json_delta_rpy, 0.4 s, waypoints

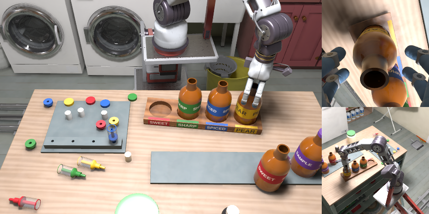R 763 235 155, 0 0 -100, 89 -45 0, 86, tips 19 -51 147, 18 51 146, -18 51 146, -18 -51 146. Base. Camera 1468 -141 862, -68 6 -73, 8 100 1

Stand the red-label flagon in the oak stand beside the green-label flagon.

{"arm": {"position": {"x": 26.3, "y": 0.0, "z": 69.7}, "rotation": {"roll": -0.1, "pitch": 0.1, "yaw": 0.1}, "grip": 0.69, "thumb": {"thumb_x": 0.0, "thumb_y": -0.2, "thumb_z": 0.0}, "index": {"index_x": 0.0, "index_y": 0.5, "index_z": 0.0}, "middle": {"middle_x": 0.0, "middle_y": 0.5, "middle_z": 0.0}, "ring": {"ring_x": 0.0, "ring_y": -0.9, "ring_z": 0.0}}, "base": {"forward": 0.0, "left": 0.2, "turn_left": 0.0}}
